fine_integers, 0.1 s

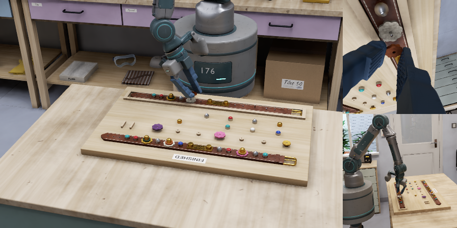R 384 -50 73, 1 44 -90, -74 61 29, 21. Camera 1890 63 888, -85 -11 -51, -11 99 -3
38427,-4957,7344,-11678,26388,6046,2084

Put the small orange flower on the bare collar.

38120,-5198,7128,-13301,25339,6062,1896
